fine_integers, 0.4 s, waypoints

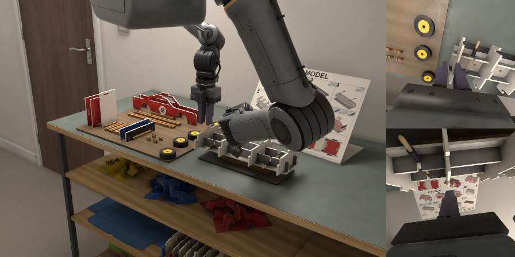R 389 42 132, 73 45 -51, -54 84 -1, 0. L 306 250 121, 0 0 -100, 46 -89 0, 18. Base. Camera -360 -893 610, 44 82 -37, 88 -47 0
38902,4151,13233,-6003,20399,3244,0,30597,25045,12116,-30505,-7509,-47,1844,0,0,0

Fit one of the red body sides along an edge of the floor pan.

39371,3741,13270,-10891,19617,4746,4633,30676,36753,13030,-28210,-13887,62,1844,-10,20,1
